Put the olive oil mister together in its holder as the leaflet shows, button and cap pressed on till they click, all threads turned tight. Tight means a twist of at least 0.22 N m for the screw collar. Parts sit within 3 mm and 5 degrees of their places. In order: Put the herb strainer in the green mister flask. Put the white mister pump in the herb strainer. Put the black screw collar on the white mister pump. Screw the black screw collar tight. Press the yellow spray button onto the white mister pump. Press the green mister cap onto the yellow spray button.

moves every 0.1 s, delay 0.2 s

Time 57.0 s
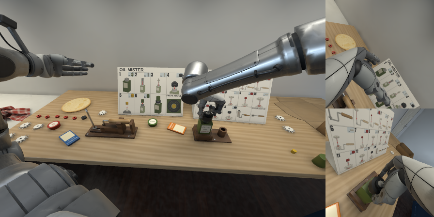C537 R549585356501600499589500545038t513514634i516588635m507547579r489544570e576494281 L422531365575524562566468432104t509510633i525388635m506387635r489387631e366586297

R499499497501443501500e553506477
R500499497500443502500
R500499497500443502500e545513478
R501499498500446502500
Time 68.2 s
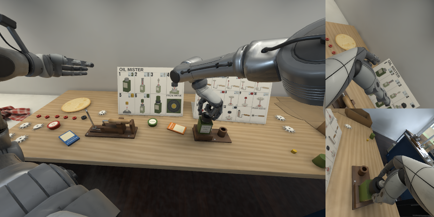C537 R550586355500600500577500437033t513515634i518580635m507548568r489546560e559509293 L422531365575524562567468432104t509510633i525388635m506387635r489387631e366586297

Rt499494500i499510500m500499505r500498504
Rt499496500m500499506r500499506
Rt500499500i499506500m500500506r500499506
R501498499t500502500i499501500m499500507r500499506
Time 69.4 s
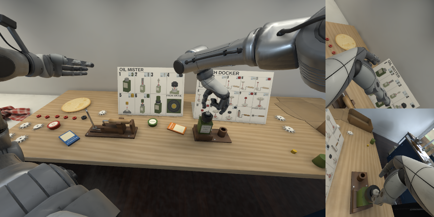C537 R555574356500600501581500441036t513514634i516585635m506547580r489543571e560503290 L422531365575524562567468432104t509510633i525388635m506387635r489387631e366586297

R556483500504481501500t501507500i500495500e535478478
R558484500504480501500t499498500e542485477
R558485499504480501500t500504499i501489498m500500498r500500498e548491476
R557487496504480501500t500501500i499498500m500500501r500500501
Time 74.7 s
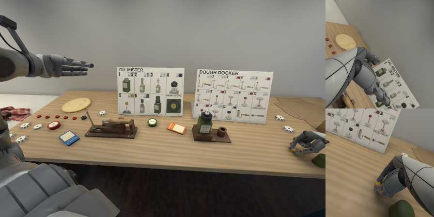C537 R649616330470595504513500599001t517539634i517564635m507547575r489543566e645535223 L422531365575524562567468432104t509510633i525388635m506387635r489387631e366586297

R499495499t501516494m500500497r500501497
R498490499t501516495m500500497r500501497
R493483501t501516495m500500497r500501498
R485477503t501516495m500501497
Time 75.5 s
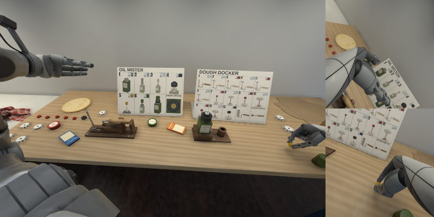C537 R641606333470595504513500599002t517539634i517564635m507548568r489546561e644530223 L422531365575524562567468432104t509510633i525388635m506387635r489387631e365586297

R447478513500501500500t501516494
R447478513t501516494e488478518
R447478513t501516495e488481519
R447478513t501516495e489486520
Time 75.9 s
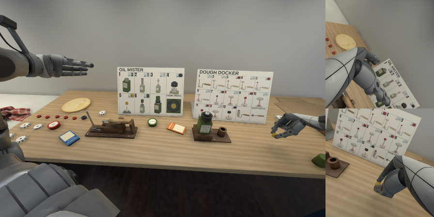C537 R620596338470595504514500599002t517539634i517564635m507548568r489547560e641519227 L422531366575524562567468432104t509510633i525388635m506387635r489387631e366586297

R447478513500501501500t501516495e489489521
R447478513t501516494e487490523
R447478513t501516494e485490525
R447478513t501516494e483489526
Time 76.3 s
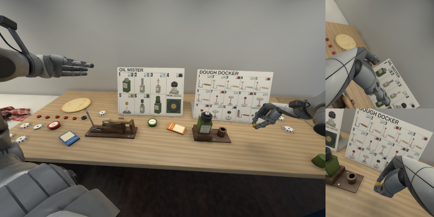C537 R595586345470595504515500599002t517539634i517564635m507548568r489547560e634510237 L422531366575525562567468432104t509510633i525388635m506387635r489387631e366586297

R447477513t501516494e481488527
R448479512500501500500t501516494e479488528
R453480511t501516495e479489526
R460483509t501516495e480490523
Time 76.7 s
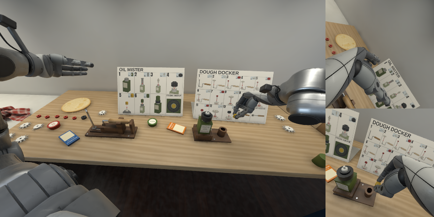C537 R573577351470595504515500599002t517539634i517564635m507548568r489547560e627505248 L422531365575524562567468432104t509510633i525388635m506387635r489387631e366586297

R472487507t501516495
R482491504t501516494
R492496501t501516494
R498498499t501516494
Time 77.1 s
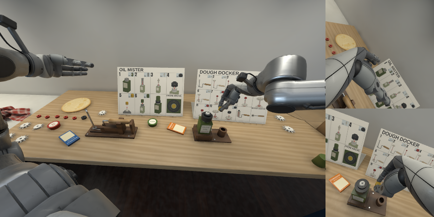C537 R560572355470595504516501599002t517539634i517564635m507548568r489547560e620502255 L422531365575524562567468432104t509510633i525388635m506387635r489387631e366586297

Rt501516494
Rt501516494
R500499498t501516495
R496500499t501516495
R491500499t501516495
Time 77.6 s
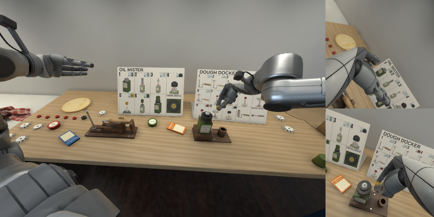C537 R559571355470595504516500599002t517539634i517564635m507548568r489547560e620502255 L422531365575524562567468432104t509510633i525388635m506387635r489387631e366586297

R484501500t501516494
R479502500t501516494
R481502500t501516494
R487502499t501516494
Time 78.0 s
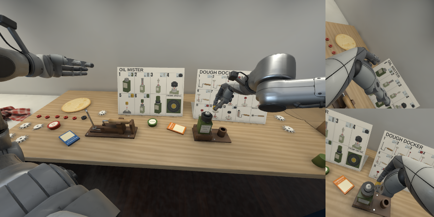C537 R554572355470595504516500599002t517539634i517564635m507548568r489547560e619502257 L422531365575524562567468432104t509510633i525388635m506387635r489387631e366586297

R494502499t501516495
R498503498t501516495
R500504498t501516495
R500504499t501516494
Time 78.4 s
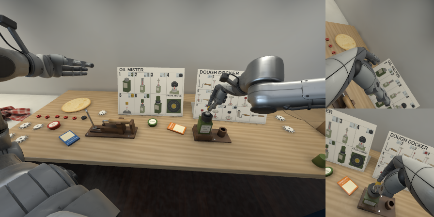C537 R549573355470595504516500599002t517539634i517564635m507548568r489547560e617503260 L422531365575524562567468432104t509510633i525388635m506387635r489387631e366586297

R500503499t501516494
R500502499t501516494
R501501498t500516494
R501500498t500516495
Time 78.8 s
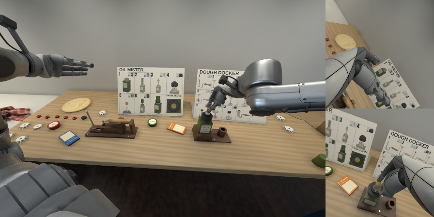C537 R549575355470595504516500599002t517539634i517564635m507548568r489547560e617504261 L422531365575524562567468432104t509510633i525388635m506387635r489387631e366586297

Rt500516495
Rt500516495
R500500499t500516494
R500502499t500516494e498499502
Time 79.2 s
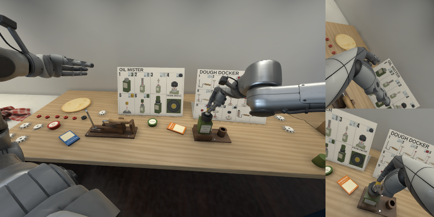C537 R549575355470595504516500599002t517539634i517564635m507548568r489547560e617505261 L422531365575524562567468432104t509510633i525388635m506387635r489387631e366586297

R500504498t500516494
R500506498t500516494
R501507498t500516494
R501507498t500516495i503483494
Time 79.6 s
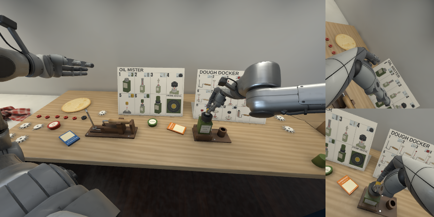C537 R549576356470595505516500599001t517539634i517564635m507548568r489547560e617505262 L422531365575524562567468432104t509510633i525388635m506387635r489387631e366586297

Rt500516495
R501502499t500516495
R501498499t500516495
R501496498t500516494
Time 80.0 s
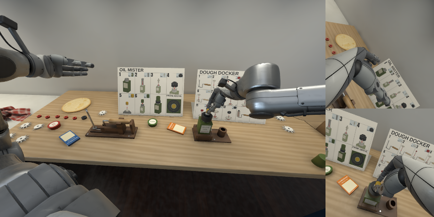C537 R549577356470595505516500599002t517538634i517564635m507548568r489547560e617505262 L422531366575524562567468432104t509510633i525388635m506387635r489387631e366586297

R501494498t500517494i502484494
R500494498t500517494
Rt500517494
Rt500517494
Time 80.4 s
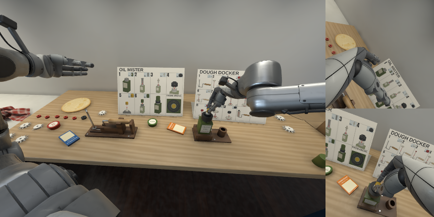C537 R549575355470595504516500599002t517538634i517564635m507548568r489547560e617504261 L422531365575524562567468432104t509510633i525388635m506387635r489387631e366586297

Rt500517494
Rt500516494
R501501498t500516494
R500503498t500513496i502488496
R500503499500501500500t500504499i501496499
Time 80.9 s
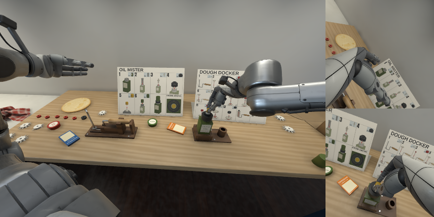C537 R549575355470595504516500599002t517538634i517564635m507548568r489547560e617504261 L422531365575524562567468432104t509510633i525388635m506387635r489387631e366586297

Rt500499500i500501500
hold
R501500498i500501500
Rt500499500
Rt499497500i499503500
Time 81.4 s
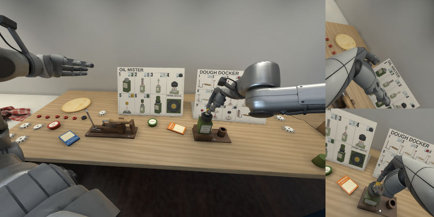C537 R549576355470595505517500599005t516536634i517566635m507548568r489547560e617505262 L422531365575524562567468432104t509510633i525388635m506387635r489387631e366586297

Rt499492500i499507500m500499503r500499503
Rt499492500i499508500m500500505r500499506
Ri500505500m500497506r500499506
Ri500501500m500499507r500499506
R501498498m499501504r500498505
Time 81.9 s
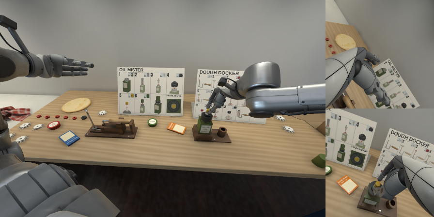C537 R549577355470595505517500599016t515529634i516573635m507548572r489546565e617505262 L422531365575524562567468432104t509510633i525388635m506387635r489387631e366586297

R502495498m499501504
R507494496501502501500r500499502
R515494492501504501500
R526498487502507502500t500497500i500503500m500500502e515501481
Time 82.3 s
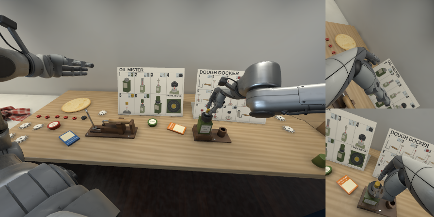C537 R549576355470595504517501599017t515527634i516574635m507547577r489544570e617505261 L422531365575524562567468432104t509510633i525388635m506387635r489387631e366586297

R536502482502509503500t499494500i500507500
R544507478503511503500t499491500i500509500
R549509477503512504500t498490500i499510500
R550512476503513504500t499492500i500507500
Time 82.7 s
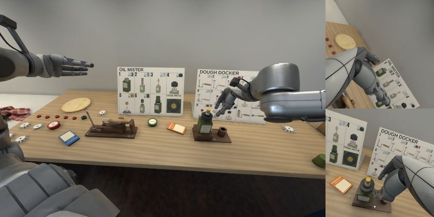C537 R562575350468594511527498596023t514523634i517579635m506547580r489543571e627507249 L422531365575524562566468432104t509510633i525388635m506387635r489387631e366586297

R550512476503513504500i500504500e525519462
R550512476503513503500e521517461
R550512476503513503500e519517460
R550513476503513504500e516518460
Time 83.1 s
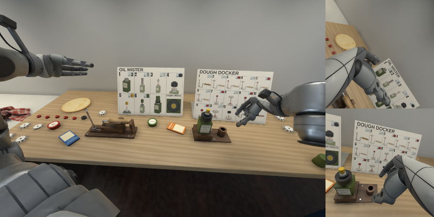C537 R582580341466591522545496589037t513514634i516587635m506547580r489543571e638516233 L422531365575524562566468432104t509510633i525388635m506387635r489387631e366586297

R550512476504513504500e513517461
R550512476504513504500
R550512476503513504500
R550512476503513504500
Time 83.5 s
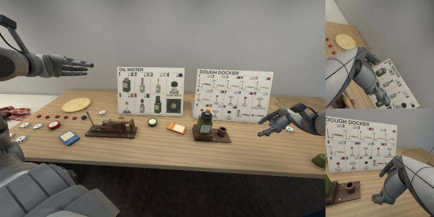C537 R603585333466588533561494579037t513514634i516587635m506547580r489543571e644523216 L422531366575524562566468432104t509510633i525388635m506387635r489387631e366586297

R550512476503513503500
R550512476503513503500e501509470
R550512477504513504500e500507471
R549512477504513504500
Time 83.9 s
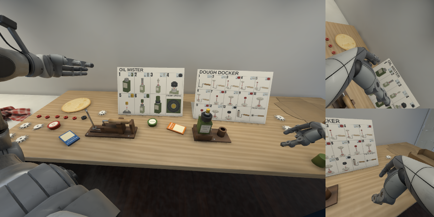C537 R621590325468585541574495567037t513514634i516587635m506547580r489543571e646527204 L422531366575524562566468432104t509510633i525388635m506387635r489387631e366586297

R549513476503513504500
R549512476503513503500
R549512477504514503500
R546511478504513503500
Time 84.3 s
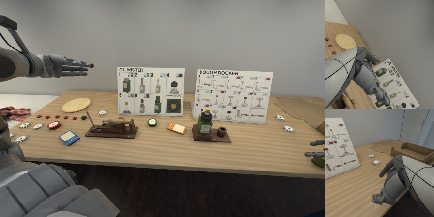C537 R645596315473581552586497550037t513514634i516587635m506547580r489543571e645531189 L422531366575524562566468432104t509510633i525388635m506387635r489387631e366586297

R540510480503511503500e498503489
R532507485502509502500
R521504490502506502500
R512503493501504501500
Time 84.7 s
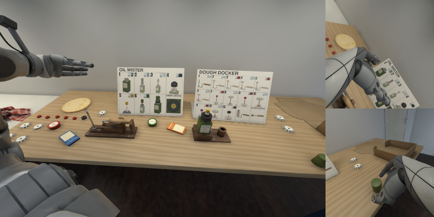C537 R663600307478577560594499535037t513514634i516587635m506547580r489543571e645533184 L422530366575525562567468432104t509510633i525388635m506387635r489387631e365586298

R505501496
hold
hold
hold
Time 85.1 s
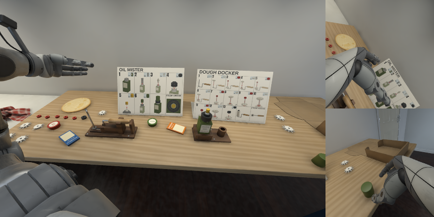C537 R668601305480576562595500530037t513514634i516587635m506547580r489543571e644534183 L422530366575524562567468432104t509510633i525388635m506387635r489387631e365586298

hold
R499499500
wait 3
R499501501t501504500i500497500
R498504504t500505500
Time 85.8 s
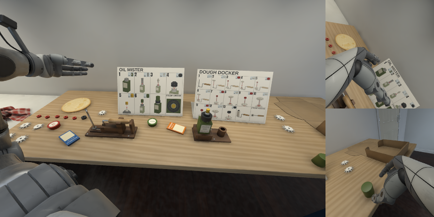C537 R668601305481576562595500530037t513514634i516587635m506547580r489543571e645534183 L422530366575524562567468432104t509510633i525388635m506387635r489387631e366586298

R497509509t501512499i501489499m500500498r500500498
R496513512t500501500i500498500m500501500r500500501
R495516515t500504499i500494499m500500499r500500499
R494516516t499495500i499504500m500500501r500500501
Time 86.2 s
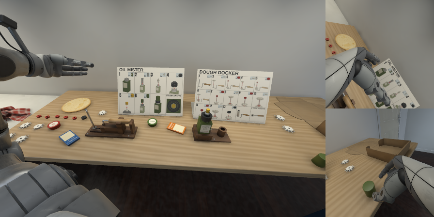C537 R667604308480576562595500530025t514522634i517580635m506547579r489543570e645535185 L422530366575524562567468432104t509510633i525388635m506387635r489387631e366586298

R494515514
R496511511t500500501i500500501
R497507507t501506500i500494500
R499503503t501509500i500490500
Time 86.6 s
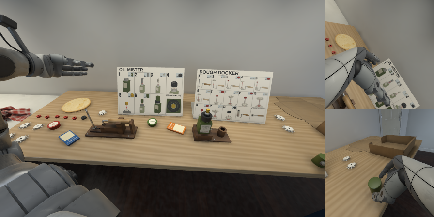C537 R665611315480576562595500530030t513519634i516583635m506547580r489543571e647542193 L422530366575525562567468432104t509510633i525388635m506387635r489387631e365586297

R499501501t502510500i500489500
Rt500504499i500496499
Rt501514496i502486496m500500498r500500498
Rt502524492i504476492m500500496r500500497
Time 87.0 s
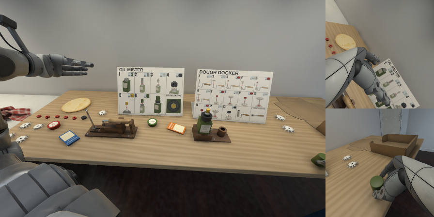C537 R665612316481576562595500530021t514524635i516577636m507547580r489543571e648543194 L422530366575524562567468432104t509510633i525388635m506387635r489387631e366586298

Rt502528492i504473492r500500497
Rt502528492i503473491m500500497r500500497
Rt502527492m500500497r500500497
Rt502528491m500500497r500500497
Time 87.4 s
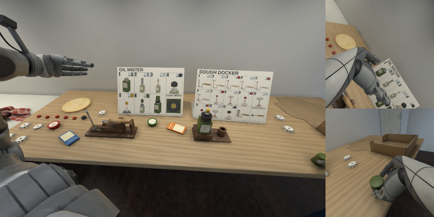C537 R665612316481576562595500530020t515526634i517576635m507547576r489543568e648543194 L422530366575524562567468432104t509510633i525388635m506387635r489387631e365586298

Rt502528492m500500497r500501497
Rt502528492m500500497r500501497
R500499499t502528492m500500497r500501497
R500495499t502528491m500500497r500501497
R498490499t502528491m500501498
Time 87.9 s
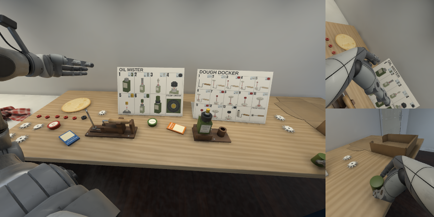C537 R665612316481576562595500530020t514526634i516576635m507547571r489544563e648543194 L422530366575524562567468432104t509510633i525388635m506387635r489387631e366586298

R493483501500498500500t502528491m500501498r500501499
R485478504500496500500t502528491m500502499r500501499e499486501
R473475509500493500500t502527491m500501499e499485504
R464475512500491500500t502527491e499486506
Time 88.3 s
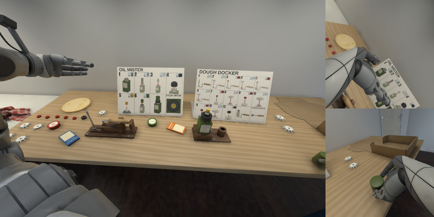C537 R663608316479576561595500532020t515526634i516576635m507548568r489546561e647539194 L422530366575524562567468432104t509510633i525388635m506387635r489387631e365586297

R456477515500489500500t501527491i505473491e499488510
R451477517500488500500t501527492e499488514
R449478517500487500500t501527492
R448478517500487500500t501527492
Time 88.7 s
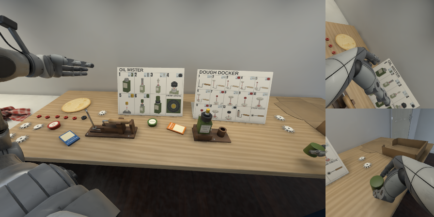C537 R647598322472576558590500544020t515526634i516576635m507549567r489546560e647534198 L422530366575525562567468432104t509510633i525388635m506387635r489387631e366586298

R449479517500487500500t501527492
R449479518500487500500t501527492e498488525
R449479518500487500500t501527492
R448478518500487500500t501527492
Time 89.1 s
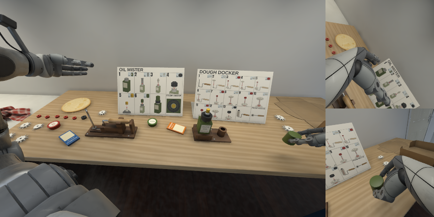C537 R625589329462576552580499560020t515526634i517576635m507549567r489546560e646530206 L422530366575524562567468432104t509510633i525388635m506387635r489387631e366586298

R448478517500487501500t501527492
R449478517500487501500t501527492e493485530
R449479517500487500500t501527492e491483532
R449479517500487500500t501527492e489483534
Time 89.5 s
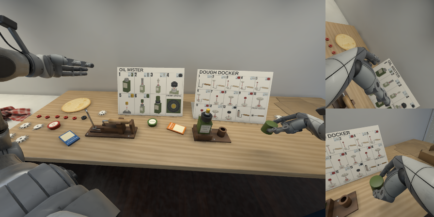C537 R605582336454576545569500572020t515526634i517576635m507549567r489546560e645527214 L422531366575524562567468432104t509510633i525388635m506387635r489387631e366586297

R448478517500488500500t502527492e488483534
R450479517500488500500t502527492e486483534
R454480515500489500500t502527492e485484532
R461483513501490500500t502527492e486486527
